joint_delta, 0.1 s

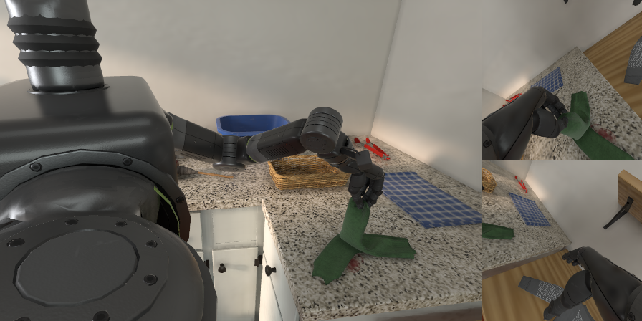R joints 75 67 -69 110 -116 56 -149, 518 -279 192, 17 5 -98, 94 28 18, 96, tips 15 -12 123, 21 106 124, 4 106 125, -13 107 122, -28 104 102. L joints 57 21 -55 109 26 -94 54, 502 39 144, 11 -2 -99, -99 12 -11, 0, tips 16 -43 122, 21 -58 125, 4 -56 124, -12 -52 122, -27 -54 109. Torso joints 379. Base. Camera 51 -302 471, 35 84 -41, 92 -38 1

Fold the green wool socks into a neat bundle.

Rt500500500 L480469475507440419595501t501492497i500507498m500502499r500499500l500499500 B500500500
